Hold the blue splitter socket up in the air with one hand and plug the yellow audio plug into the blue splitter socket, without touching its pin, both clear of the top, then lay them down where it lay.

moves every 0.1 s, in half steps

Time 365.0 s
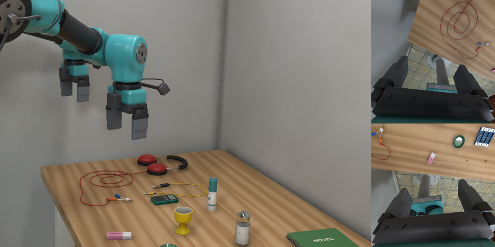C515 R468592578501600501565500424094 L412597696501600500565500424094

R500500500500500500460 L500500500500500500460
R501504510500502500460 L501504498501504498460
R506510525501504498460 L506508494500512496460
R510520546502506497460 L511516490500520493460
R512526561503508495460 L514522485499528490460
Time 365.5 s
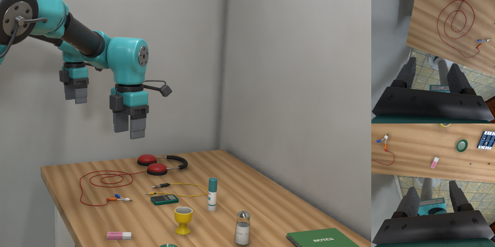C515 R470595585502600501562500422057 L414599695505600500556497417061

R513532571503510495460 L516524482499532490460
R515532572503512495500 L517524480499532490460
R514534574501512494500 L518526483498534487468
R512534573504510493500 L516526482498534487500
R515536572504510493500 L516526482500534488500
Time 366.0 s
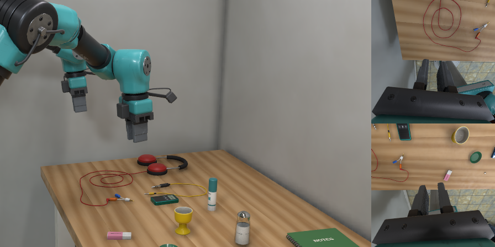C515 R473604605508600503554499416022 L419606690515599496527492404016

R514536569504512493500 L517524480500532488500
R513538571504512493500 L516524482498532487500
R514538569503510495500 L516524482498534487500
R513542571503510495500 L516526482499534490500
R512542568504510493500 L517526480499534490500
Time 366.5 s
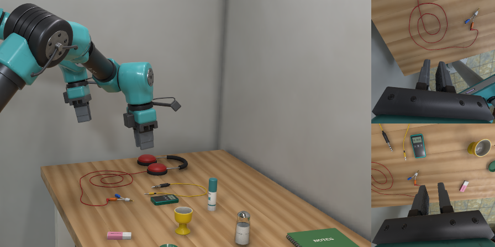C515 R477615625514599505544498410022 L423613684523597490494491401015

R514542565504510493500 L514524481498532487500
R514544565503512495500 L516524482498532487500
R513548564503512495500 L516524482498534487500
R513552564504510493500 L517526480500534488500
R511552558504510493500 L514524481500532488500
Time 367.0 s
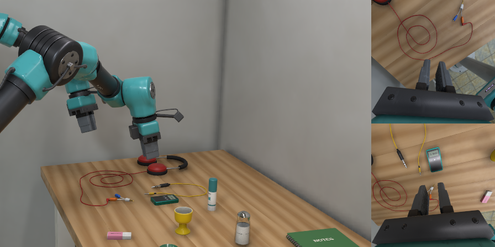C515 R481628642519598506535499406022 L428620679529594481462493408015

R511556556504512493500 L515524479497532489500
R510560553504510493500 L514524481497534489500
R510566546503510495500 L514526481500534488500
R507562535502508497500 L513522482500530488500
R504558524502504497500 L512518484499526490500
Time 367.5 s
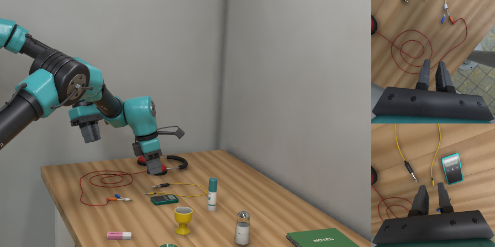C515 R483645655524597506526500403022 L432626674532590471435498424015

R503548514 L510514487500522493500
R501536505 L506512490500516496500
R501522503 L504506493499508497500
L501502498
hold
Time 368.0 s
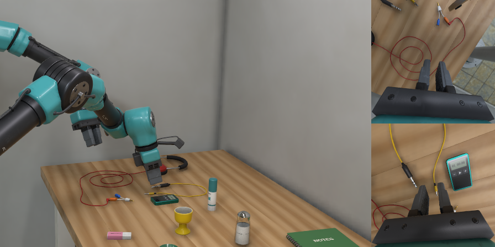C515 R483652656525597507526500403022 L433629672532589468428500430015

hold
hold
R503506499
R505516499
R507526500
R505532499
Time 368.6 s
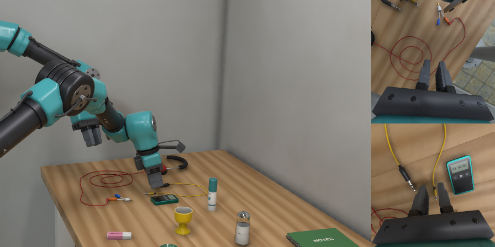C515 R485656656525597507526500403022 L433629672532589468428500430015

R503530499
R500524500
R500516500
R500510500
R500506500
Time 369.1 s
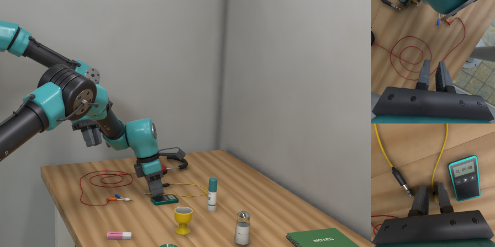C515 R485661656525597507526500403022 L433629672532589468428500430015

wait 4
R500502500
R500504500
R500506500
R501506498
R500500500
hold
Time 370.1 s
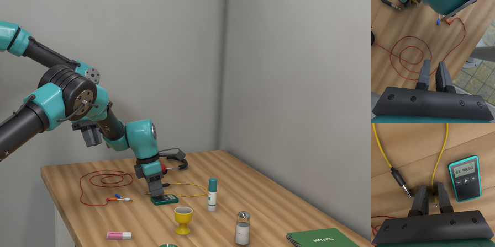C515 R485661656525597507526500403022 L433629672532589468428500430015

hold
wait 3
R500500500498500499478
hold
hold
hold
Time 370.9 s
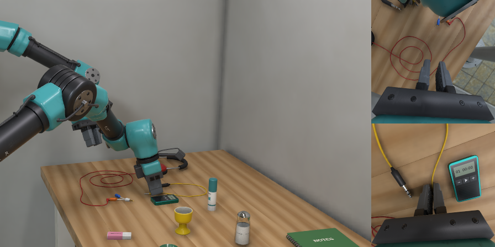C515 R485661656525597506526499403006 L433629672532589468428500430015

hold
hold
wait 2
R501486498502500504500 L508504491
R501472498505496508500 L517510480
R498466499510492515500 L527518467
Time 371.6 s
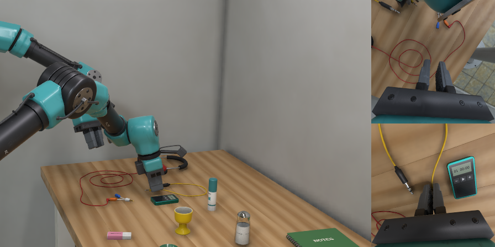C515 R485657655521597509528503404005 L436630669532589468428500430015

R497468498514488523500 L533524461
R496470495516484528500 L535524458
R497470493517484529500 L535524458
R498470492518484528500 L537528459
R499470490518484528500 L537528459
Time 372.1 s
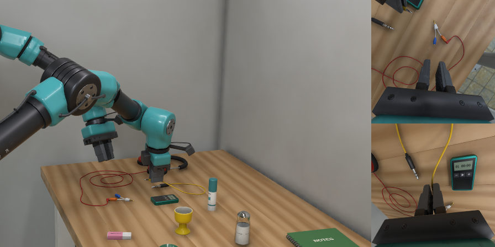C515 R484649654494596526538526411005 L445637658531589468428500430015

R499472486517484529500 L534530460
R499474483517484529500 L534532460
R501476479517484529500 L533536461
R501478479516484528500 L531538465
R503484480515486525500 L525538471
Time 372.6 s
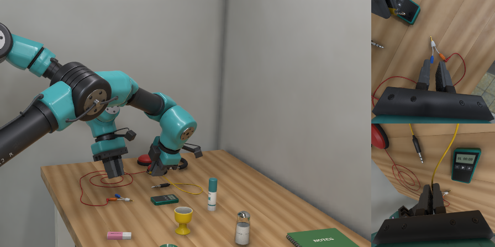C515 R484642649466586538540550423005 L454647647531589467428500430015

R503488480514488520500 L517536480
R502490485510490515500 L509528489
R502494489507494511500 L503520495
R500498496503496507500 L501512498
R501498498501498503500
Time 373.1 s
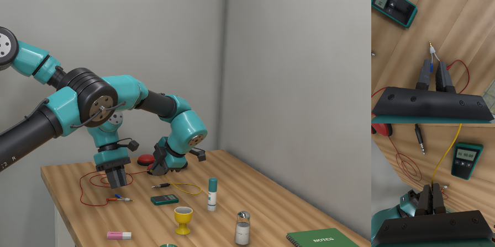C515 R484641646454579541539559430005 L456653645532589467428500430015

R500500500 L500500500
hold
hold
L504504498
L508510495
L508520495
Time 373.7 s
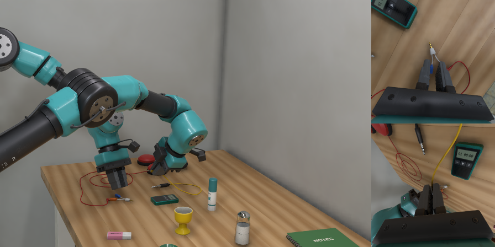C515 R485641646454579541539559430005 L457654644532589467428500430015

L507526497
L505526499
L503520499
L500512500
L500508500
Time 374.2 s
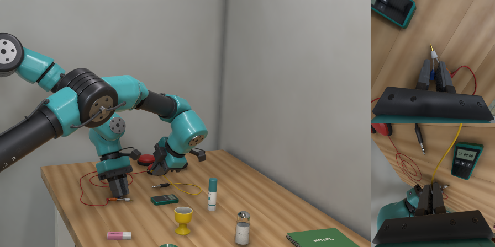C515 R485641646454579541539559430005 L458659644532589467428500430015

hold
L500502500
hold
hold
L500502500500500500485
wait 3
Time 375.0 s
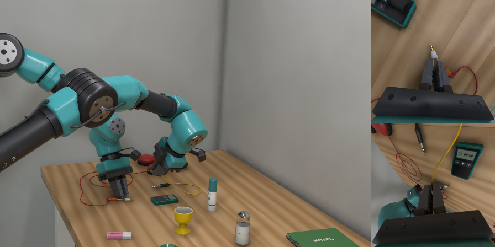C515 R485641646454579541539559430005 L458660644532589468428500430009

hold
hold
hold
hold
R495500504502498504500 L498480499
R488498509505496508500 L497458498
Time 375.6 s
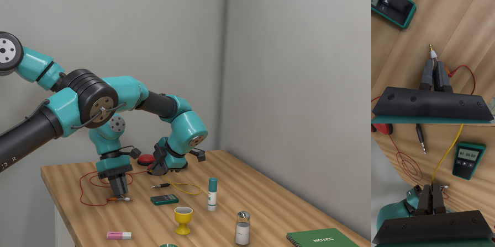C515 R484641646452577541539561431005 L458657644532589468428500430008

R482498515509492512500 L496444500499506497500
R477496519510490518500 L493442500498512492500
R474498519512488519500 L496454500497518486500
R474496519512488519500 L497468498497524482500
R475498518512490519500 L497478498496526479500
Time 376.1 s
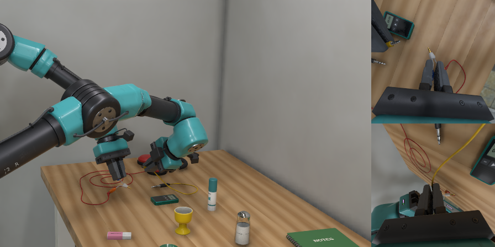C515 R478640651438566543535572440005 L457645643535585462420507440008

R475496518512490519500 L496478500496526479500
R475496518512490519500 L496480500496528479500
R473496517514488520500 L495478497496528479500
R473496517512488519500 L495478497496528479500
R473496517512488519500 L494478499498528480500
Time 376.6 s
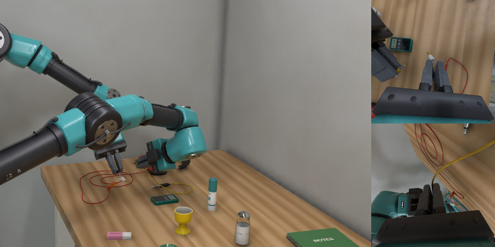C515 R470639656422547542526585454005 L455639643540576449409524465008

R472496516512490519500 L491478499498528480500
R475496515512490519500 L492478498495526481500
R473496514512488519500 L492480498495526481500
R474496512512488519500 L491480499496526479500
R472496511512490519500 L491482499497524482500
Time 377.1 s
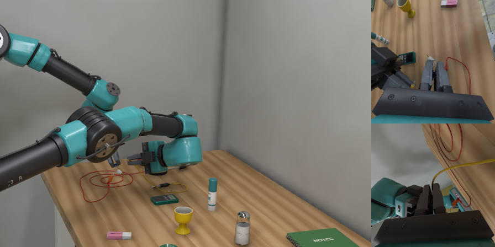C515 R463637660412528537515593466005 L453633643539567437410541487008

R473498509512490519500 L491486499497520486500
R474496508510490518500 L494490499497516489500
R476498504508492514500 L496492500498512492500
R477498503
R477500503
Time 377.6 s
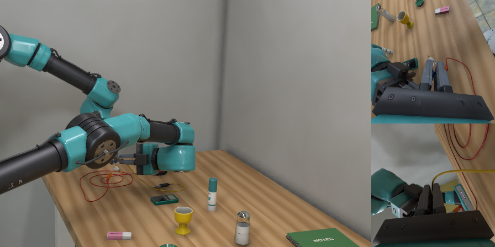C515 R456637662407515533506596473005 L451631642537563431412548496008

L500500500
R496500500
hold
hold
hold
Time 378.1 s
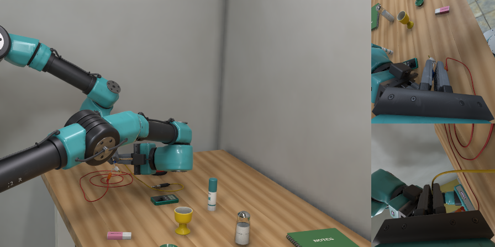C515 R454637662407515533506596473005 L451631642537563432412548496008

R502504492
R502506485
R502504485
R501502491
R500500496
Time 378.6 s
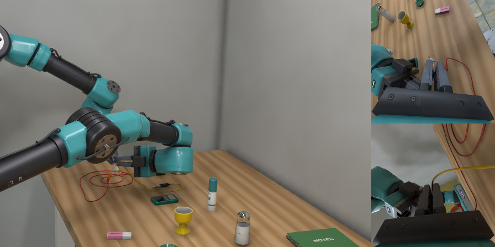C515 R455638659407515533506596473005 L451631642537563432412548496008

hold
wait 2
R501498498
R500498496
R500498493
R498498492
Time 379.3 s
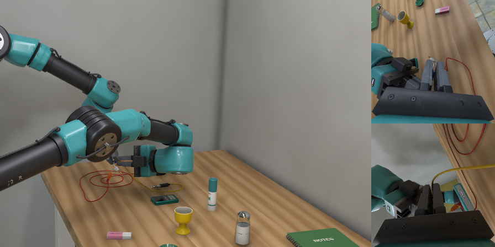C515 R455637658407515533506596473005 L451631642537563432412548496008

R499498490
R500496488
R500496488
R498496487
R498496487
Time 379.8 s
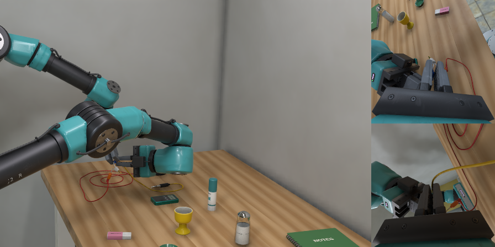C515 R454637655407515533506596473005 L451631642537563431412548496008

R498496487
R499496486
R498494485 L502502508503498499500
R498494485 L501502510
hold
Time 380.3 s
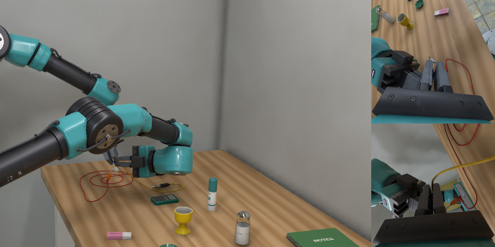C515 R454636653407516534506596473005 L451631641536562431412548497008

L501502510
hold
hold
R499500502
R501502510
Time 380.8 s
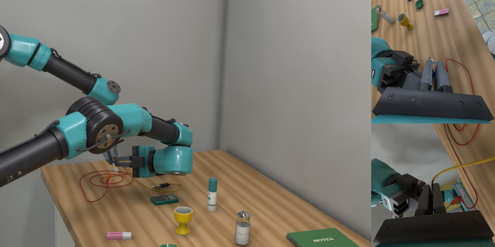C515 R454636653407516534506596473005 L451631641537562431412548497008

R500502512
R501502510
hold
hold
hold
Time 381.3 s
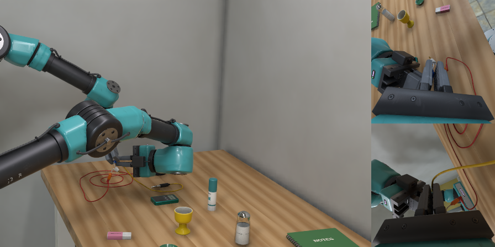C515 R454636655407515533506596473005 L452631643537563432412548496008

hold
R500500500500500500500
hold
hold
hold
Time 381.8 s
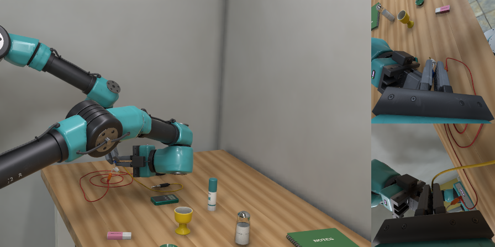C515 R454636655407515532506596473005 L451631642537563432412548496008

R500500500
hold
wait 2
R500500500
hold
hold
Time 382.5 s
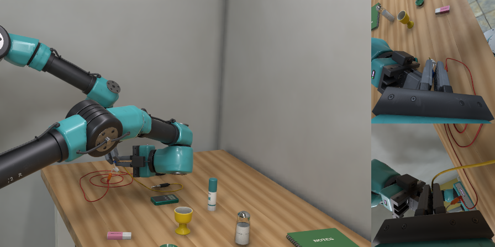C515 R454636654407515533506596473005 L451631642537563432412548496008

hold
R500500500500500500510
hold
hold
hold
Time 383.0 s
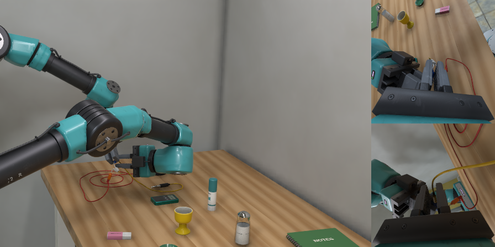C515 R454636654407515533506596473015 L451631642537563432412548496008

hold
R507500500
R520498498
R531496495499502497500
R536494491495506492500
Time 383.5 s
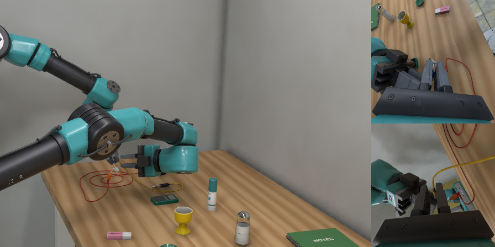C515 R459636654407517534507596472015 L451631642537563432412548496008

R537494490490510485500 L502500501501496503500
R537494490487512478500 L506502501501490505500
R534494490485514475500 L512504500501482510500
R534492490483516473500 L514506499500474516500
R534492490483516473500 L513510501500470519500
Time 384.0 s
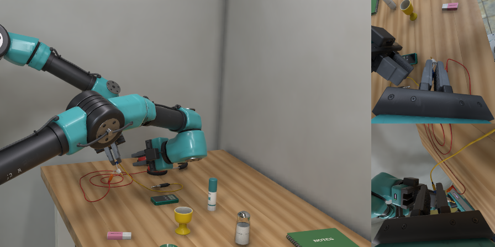C515 R469634651418540541522588458015 L454632642541567438410539482008

R534492490483516473500 L512512503502468520500
R533490492483516473500 L511514502502470520500
R533488492483516473500 L509516501503470518500
R532490489483516473500 L508518502503470518500
R532488489483516473500 L506516501500470519500
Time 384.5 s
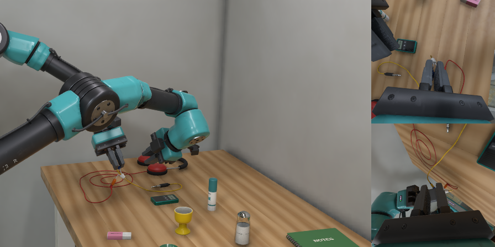C515 R477631648436563544534575442015 L456636643544575450412525459008

R531488491485514475500 L505518503500468519500
R526488492486512477500 L505518503503470518500
R520490494489510484500 L503518502502470520500
R514492497493508489500 L503518502500470519500
R508496498495504492500 L502518501500470519500
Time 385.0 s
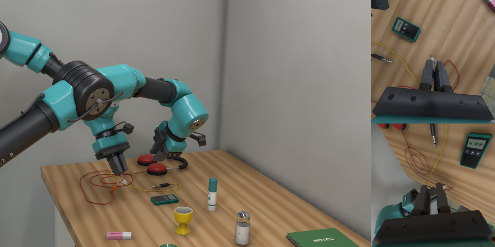C515 R484628646454578542539560430015 L458641644542583464427508432008

R503498499 L501518503502470520500
L503524502501472517500
L504536500502478513500
L502548501502486508500
L502556501
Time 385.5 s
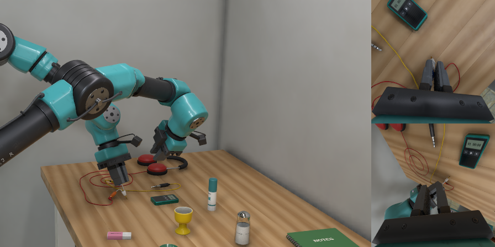C515 R484628646454579541539559430015 L458649644538589473441501419008

L502550501
L501540498
L501526498
L500516500
L500508500
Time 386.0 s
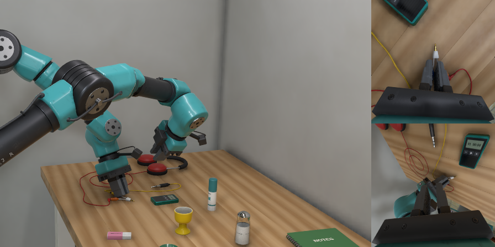C515 R484628646454579541539559430015 L459659644538589473441501419008

hold
hold
hold
hold
L500500500500500500510
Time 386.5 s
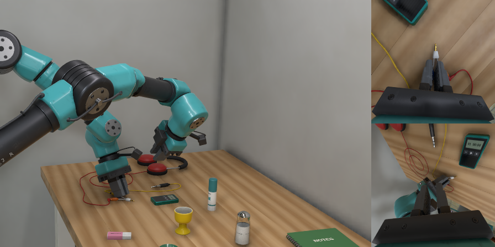C515 R484628646454579541539559430015 L459659644537589473441501419009

L500500500500500500507
hold
hold
L500498500
L499486502
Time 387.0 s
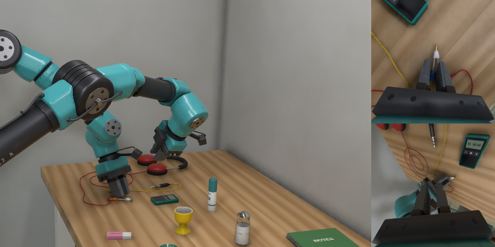C515 R484628646454579541539559430015 L459659644537589473441501419015

L499472502
L497456505
L492444509
L482432517
L474432527
